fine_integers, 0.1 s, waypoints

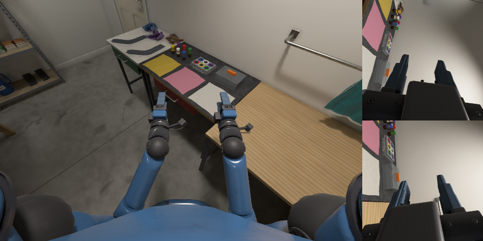R 528 -176 961, 100 0 0, 0 0 100, 50. L 528 79 960, 100 0 0, 0 0 100, 48. Base. Head 0 55. Camera 102 -1 1412, 58 0 -82, 0 -100 0
52797,-17604,96071,12078,12097,12119,5043,52792,7898,96011,12099,12087,12105,4848,0,0,0,8,9582

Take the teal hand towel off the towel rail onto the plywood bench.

52828,-17554,96097,12080,12094,12109,5043,52821,7931,95941,12214,12165,11988,4848,260,-1649,-1431,9,9456
